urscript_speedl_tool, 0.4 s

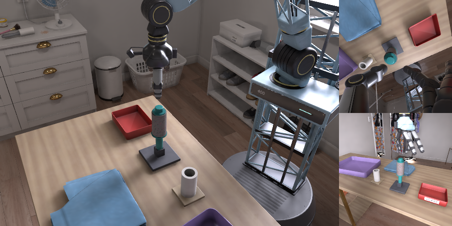R -32 583 959, 1 100 1, -1 -1 100, 41, tips 0 -34 176, 30 124 157, 0 30 177, -30 124 158. Camera 907, 1 59 81, 100 -1 0

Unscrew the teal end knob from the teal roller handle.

speedl(in_tool([-0.002, -0.029, 0.009, 0.02, 0.01, 1.57]), a=5)
rq_move(181)
set_thumb([0.000, 0.000, 0.000])
set_index([0.000, 0.000, 0.000])
set_middle([0.000, 0.000, 0.000])
set_ring([0.000, 0.000, 0.000])
